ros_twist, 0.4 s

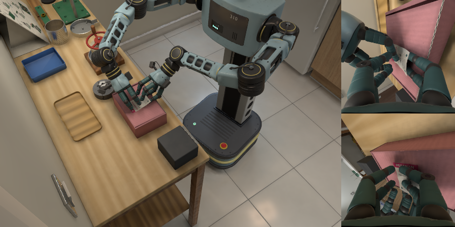R 605 -67 94, -4 63 -78, -44 -71 -55, 7, tips 18 -14 131, 19 9 129, -19 16 132, -19 -14 131. L 555 -62 99, 78 -19 -59, -57 14 -81, 27, tips 19 24 130, 19 -20 131, -19 -20 131, -19 23 130. Base. Camera 1035 596 1070, -41 -43 -81, -70 71 -2

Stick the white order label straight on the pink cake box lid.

right_twist: {linear: {x: 0.000, y: 0.000, z: 0.000}, angular: {x: 0.00, y: 0.00, z: 0.00}}
right_gripper: {position: 0.029}
right_thumb: {thumb_x: 0.000, thumb_y: 0.000, thumb_z: 0.000}
right_index: {index_x: 0.000, index_y: 0.011, index_z: 0.001}
right_middle: {middle_x: 0.000, middle_y: 0.000, middle_z: 0.000}
right_ring: {ring_x: 0.000, ring_y: 0.000, ring_z: 0.000}
left_twist: {linear: {x: 0.000, y: 0.000, z: 0.000}, angular: {x: 0.00, y: 0.00, z: 0.00}}
left_gripper: {position: 0.016}
left_thumb: {thumb_x: 0.000, thumb_y: -0.023, thumb_z: -0.003}
left_index: {index_x: 0.000, index_y: 0.030, index_z: -0.008}
left_middle: {middle_x: 0.000, middle_y: 0.030, middle_z: -0.008}
left_ring: {ring_x: 0.000, ring_y: -0.036, ring_z: -0.005}
cmd_vel: {linear: {x: 0.000, y: 0.000}, angular: {z: 0.000}}
